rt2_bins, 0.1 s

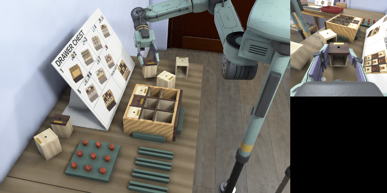R 577 54 75, -59 70 -39, 75 66 5, 51. Base. Camera 124 923 720, 36 -67 -65, -88 -48 0

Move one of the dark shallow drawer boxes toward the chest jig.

0 128 128 128 127 129 128 167 128 128 128
